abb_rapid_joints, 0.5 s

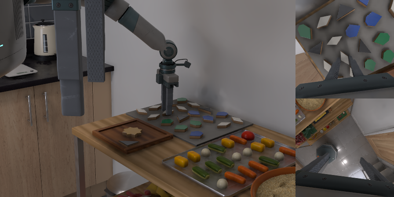R joints -2 120 8 125 118 -78 34, 405 -445 1332, 0 0 -100, 0 -100 0, 128. L joints 67 71 -107 67 99 -51 18, 484 698 890, 0 0 -100, 41 -91 0, 37. Torso joints 916. Base. Camera 521 -952 1487, -7 95 -32, 100 7 1
T_ROB_R: MoveAbsJ [-2.1,119.5,8.3,124.5,117.8,-78.1,34.3], vmax, fine, tool0;
T_ROB_R: g_MoveTo 128.0;
T_ROB_L: MoveAbsJ [66.9,71.2,-107.3,67.1,99.2,-50.8,17.8], vmax, fine, tool0;
T_ROB_L: g_MoveTo 37.1;
Set_torso [916.3];
Set_base [0.0,0.0,0.0];

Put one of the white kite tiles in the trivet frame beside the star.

T_ROB_L: MoveAbsJ [66.8,71.2,-107.2,67.1,99.1,-50.8,18.0], vmax, fine, tool0;
T_ROB_L: g_MoveTo 26.1;
Set_base [0.1,0.1,0.0];
